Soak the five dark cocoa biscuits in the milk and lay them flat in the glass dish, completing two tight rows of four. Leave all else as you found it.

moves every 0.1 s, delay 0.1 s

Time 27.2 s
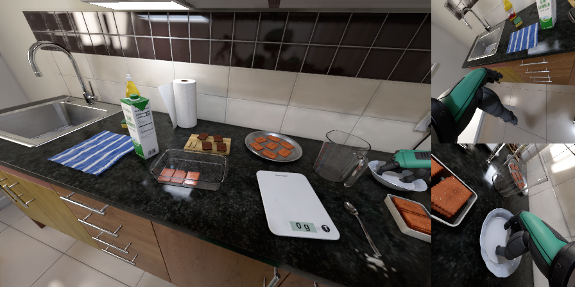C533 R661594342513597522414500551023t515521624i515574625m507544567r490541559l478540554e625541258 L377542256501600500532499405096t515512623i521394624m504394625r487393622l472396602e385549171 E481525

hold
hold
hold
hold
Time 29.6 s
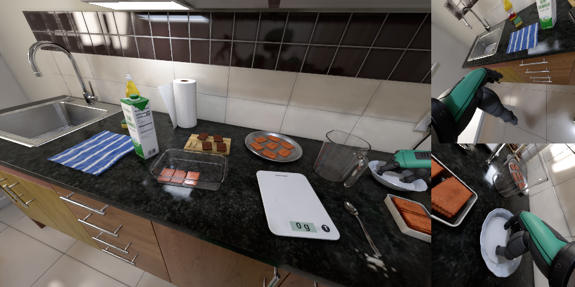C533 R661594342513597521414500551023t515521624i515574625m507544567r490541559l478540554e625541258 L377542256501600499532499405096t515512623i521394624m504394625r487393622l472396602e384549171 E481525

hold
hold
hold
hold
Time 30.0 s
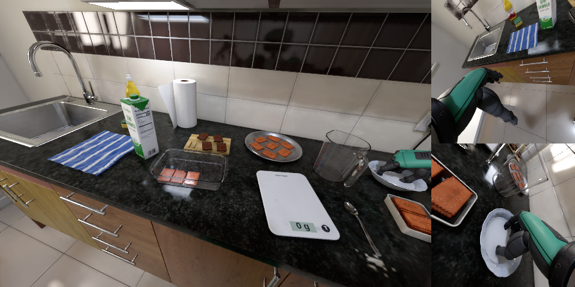C533 R661594342513597521414500551023t515521624i515574625m507544567r490541559l478540554e625541258 L377542256501600499532499405096t515512623i521394624m504394625r487393622l472396602e384549171 E481525

hold
hold
R500498500
R500495500
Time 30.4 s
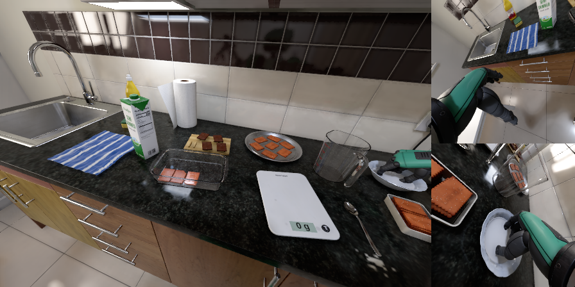C533 R661594342513597521414500551023t515521624i515574625m507544567r490541559l478540554e625541258 L377542256501600499532499405096t515512623i521394624m504394625r487393622l472396602e384549171 E481525

R500493500
R500493500
R500493500
R500493500
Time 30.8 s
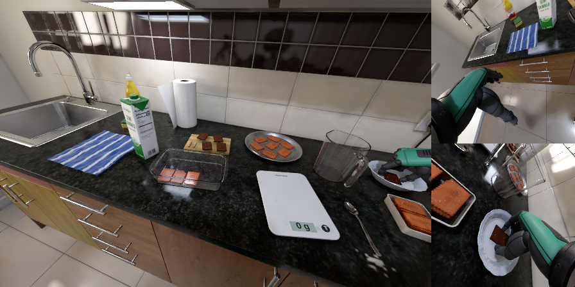C533 R661592342513597521414500551023t515521624i515574625m507544567r490541559l478540554e625541258 L377542256501600499532499405096t515512623i521394624m504394625r487393622l472396602e384549171 E481525

R500493500
R500493500
R500493500
R500492500
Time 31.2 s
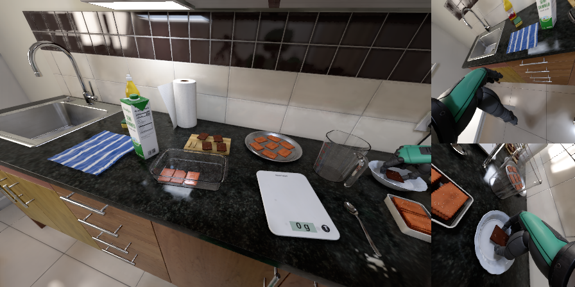C533 R661589341513597521414500551023t515521624i515574625m507544567r490541559l478540554e625541258 L377542256501600499532499405096t515512623i521394624m504394625r487393622l472396602e384549171 E481525

R500492500
R500493500
R500493500
R500493500
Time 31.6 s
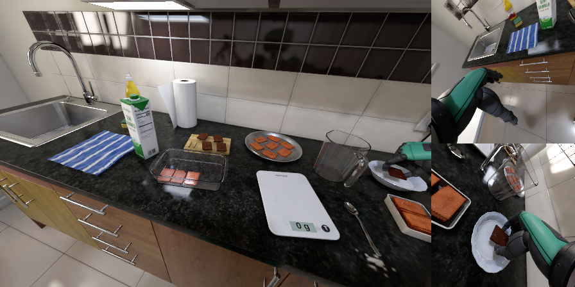C533 R661586342513597521414500551023t515521624i515574625m507544567r490541559l478540554e625540258 L377542256501600499532499405096t515512623i521394624m504394625r487393622l472396602e384549171 E481525

R499492499
R497489496500499500500
R490484487500497500500e505505482
R482480478500495500500
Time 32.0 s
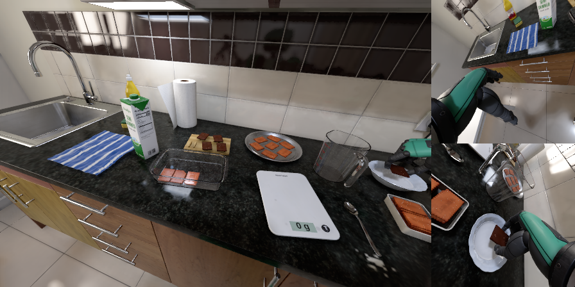C533 R660582340513597521414501551023t515521624i515574625m507544567r490541559l478540554e626541255 L377542256501600499532499405096t515512623i521394624m504394625r487393622l472396602e384549171 E481525

R472480469500493501500
R464481464499492501500
R458485462499491502500
R455489464499491502500
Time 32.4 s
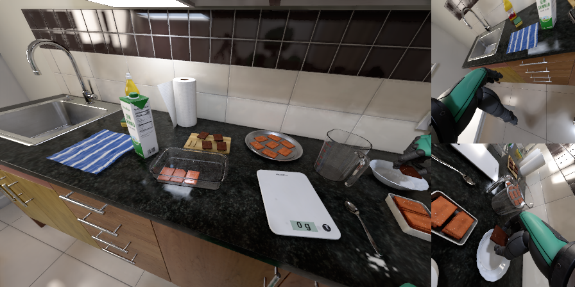C533 R648573327511597522409501542023t515521624i515574625m507544567r490541559l478540554e628542236 L378541256501600500532499405096t515512623i521394624m504394625r487393622l472396602e384549171 E481525

R452492469499491502500
R449493473498492502500
R446495477498492502500e496506477
R445496481498493502500e496506482
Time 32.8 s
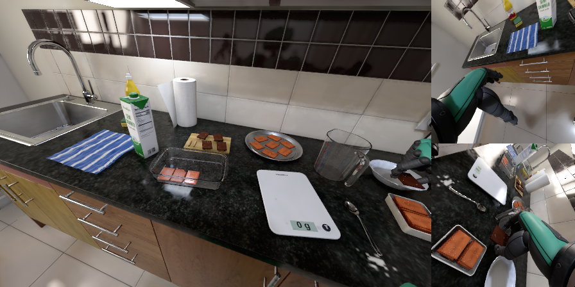C533 R628570315507597522405500531023t515521624i515574625m507544566r490541559l478540554e627544223 L378541256501600499532499405096t515512623i521394624m504394625r487393622l472396602e384549171 E481525

R443497486498494503500e497504488
R442499490498495503500e498502493
R442499495499495502500e499502498
R442501498499495502500
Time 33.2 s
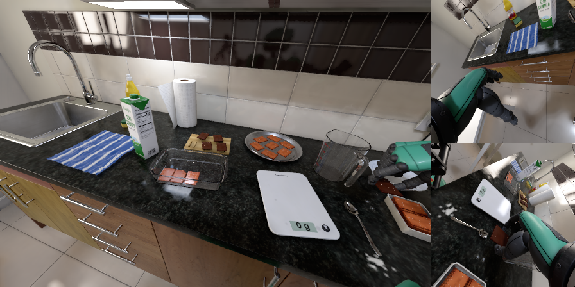C533 R607570310504598520403499524023t515521624i515574625m507544566r490541559l478540554e626546219 L377542256501600499532499405096t515512623i521394624m504394625r487393622l472396602e384549171 E481525

R441502502498496502500
R442501506498497502500
R443503509499498502500
R443504511499499502500
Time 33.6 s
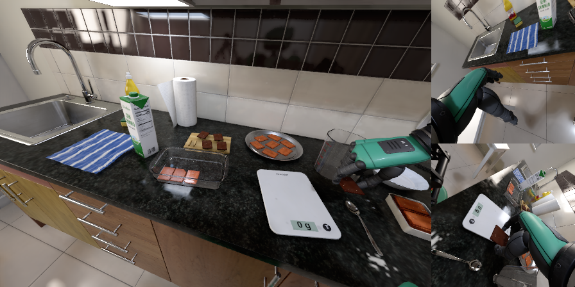C533 R581569311502598518402498518023t515521624i515574625m507544567r490541559l478540554e627543226 L378541256501600500532499405096t515512623i521394624m504394625r487393622l472396602e384549171 E481525

R443505514499499502500
R444505516499499502500
R444505517499499502500
R445505517499499502500
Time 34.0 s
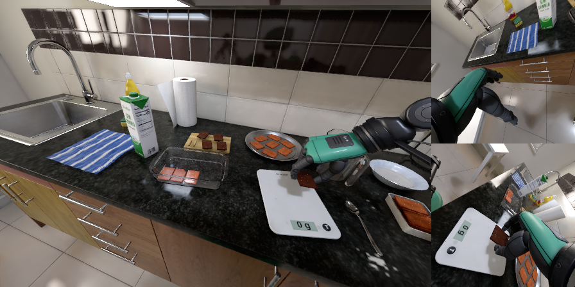C533 R558571317500599517402497517023t515521624i515574625m507544567r490541559l478540554e628539243 L378541256501600499532499405096t515512623i521394624m504394625r487393622l472396602e384549171 E481525

R445506518
R445506519500500502500
R445506519499500502500
R445507519
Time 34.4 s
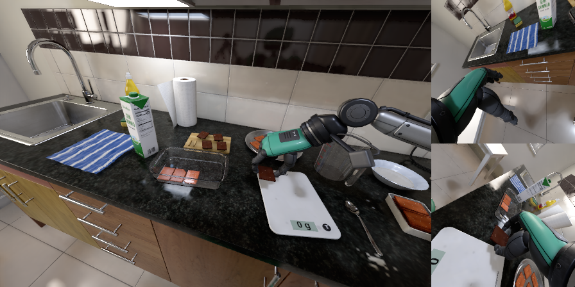C533 R535574324499599515401496517023t515521624i515574625m507544566r490541559l478540554e623539266 L378541256501600499532499405096t515512623i521394624m504394625r487393622l472396602e384549171 E481525

R445508519500499501500e471498553
R445508519500499501500
R447507517500499501500
R451509514499499501500
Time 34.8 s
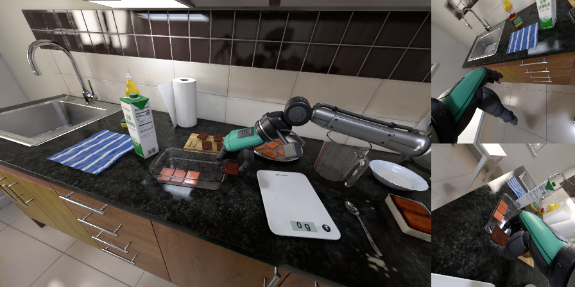C533 R512578332498599514401496516023t515521624i515574625m507544566r490541559l478540554e609539287 L378542256501600499532499405096t515512623i521394624m504394625r487393622l472396602e384549171 E481525

R463506511
R476504508
R489502504
hold
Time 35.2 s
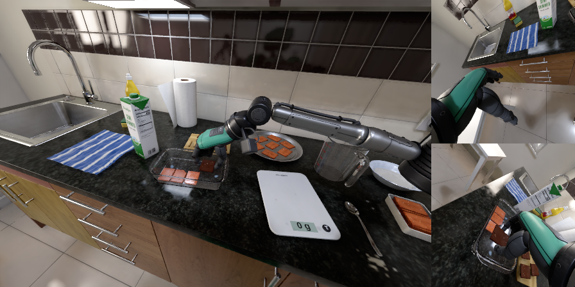C533 R499580336498599513401496515023t515521624i515574625m507544567r490541559l478540554e601540295 L378542256501600499532499405096t515512623i521394624m504394625r487393622l472396602e385549171 E481525

hold
hold
hold
hold
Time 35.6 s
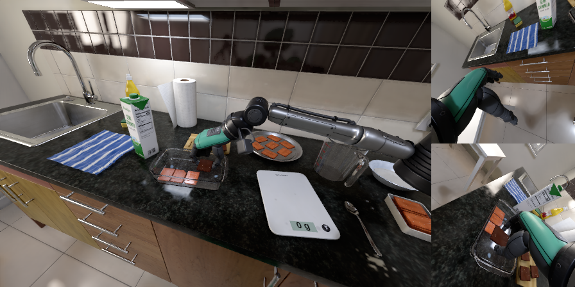C533 R499580336497599514401495515023t515521624i515574625m507544567r490541559l478540554e601540295 L378542256501600499532499405096t515512623i521394624m504394625r487393622l472396602e384549171 E481525

hold
R501505499498500502500
R501512499496500503500
R502520500493500505500
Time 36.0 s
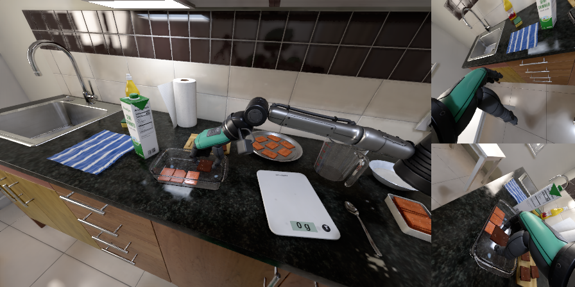C533 R499582336496599512401494515023t515521624i515574625m507544566r490541559l478540554e601541295 L378542256501600500532499405096t515512623i521394624m504394625r487393622l472396602e385549171 E481525

R502524501492501505500e504507497
R502521501494501504500e501505499
R500516500
R500512500
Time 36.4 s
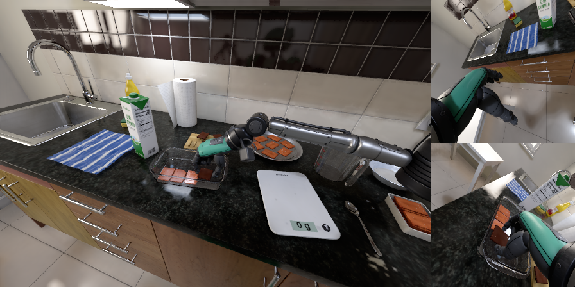C533 R499590335490599503402490517023t515521624i515574625m507544566r490541559l478540554e602543294 L378541256501600499532499405096t515512623i521394624m504394625r487393622l472396602e384549171 E481525

R500509500
R500505500
hold
hold
